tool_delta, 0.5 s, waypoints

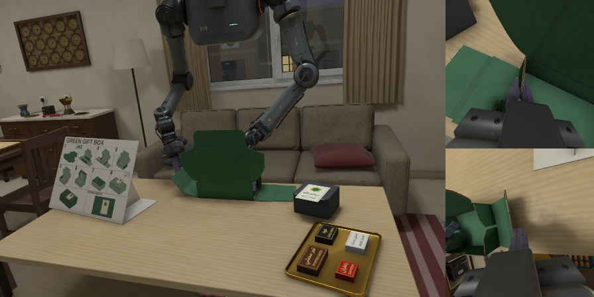R -238 471 1300, 21 88 -43, -89 36 29, 0. L 61 519 1147, -6 76 -65, -100 -3 5, 7. Base. Camera 545, -3 29 96, 99 10 0

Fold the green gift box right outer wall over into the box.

R509430486464508486525 L497502502503503503493 B500500500
